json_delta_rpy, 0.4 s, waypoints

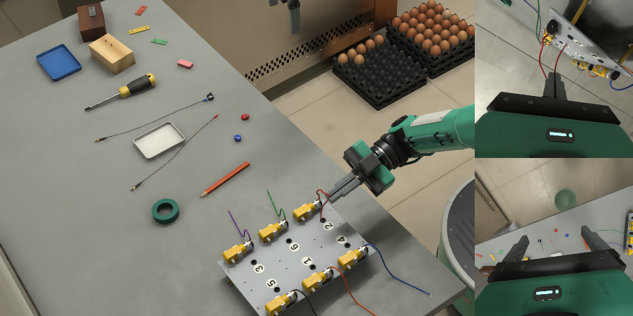R 621 -330 287, 0 0 -100, 0 100 0, 110. L 711 82 127, 96 16 -23, -24 89 -38, 1. Camera 1166 1033 1402, -18 -66 -73, -92 38 -11

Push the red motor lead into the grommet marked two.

{"right": {"position": {"x": 0.1, "y": -0.1, "z": 0.0}, "rotation": {"roll": -0.1, "pitch": -0.1, "yaw": 0.0}}, "left": {"position": {"x": -0.3, "y": 0.0, "z": 0.4}, "rotation": {"roll": -1.2, "pitch": 1.9, "yaw": 0.0}, "grip": 0.00}}
